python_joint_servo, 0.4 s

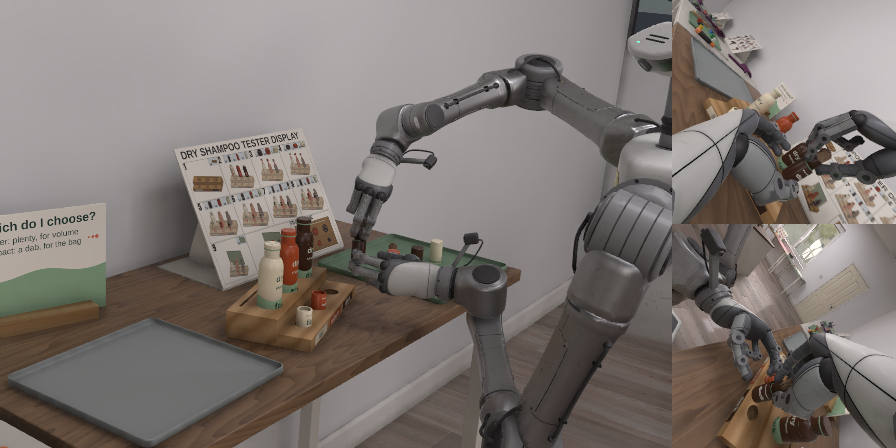R joints 93 63 -88 114 121 -36 -53, 601 -78 998, 25 15 -96, -23 97 9, 12, tips 16 37 134, 26 65 135, 6 64 135, -12 47 60. L joints 15 1 -55 104 -69 -72 158, 568 -54 958, 86 -50 -2, -50 -86 0, 44, tips 14 -21 134, 26 -81 135, 7 -81 135, -11 -43 70. Torso joints 680. Base. Camera -22 1462 1497, 39 -88 -28, -90 -42 7
right.servo_j([1.624, 1.096, -1.529, 1.988, 2.108, -0.627, -0.919])
right.gripper.move(0.012)
right.move_thumb(0.016, 0.037, 0.134)
right.move_index(0.026, 0.065, 0.135)
right.move_middle(0.006, 0.064, 0.135)
right.move_ring(-0.012, 0.047, 0.060)
left.servo_j([0.258, 0.019, -0.962, 1.815, -1.200, -1.251, 2.751])
left.gripper.move(0.044)
left.move_thumb(0.014, -0.021, 0.134)
left.move_index(0.026, -0.081, 0.135)
left.move_middle(0.007, -0.081, 0.135)
left.move_ring(-0.011, -0.043, 0.070)
torso.move(0.680)
base.move(0.000, 0.000, 0.000)

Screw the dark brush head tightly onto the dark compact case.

right.servo_j([1.748, 1.076, -1.765, 2.058, 1.821, -0.395, -0.504])
right.gripper.move(0.000)
right.move_thumb(0.016, 0.058, 0.126)
right.move_index(0.024, 0.054, 0.131)
right.move_middle(0.006, 0.054, 0.130)
left.servo_j([0.211, 0.052, -0.990, 1.892, -1.219, -1.269, 2.733])
left.move_thumb(0.014, -0.020, 0.134)
left.move_index(0.025, -0.082, 0.136)
left.move_middle(0.007, -0.080, 0.135)
left.move_ring(-0.011, -0.044, 0.072)
torso.move(0.679)
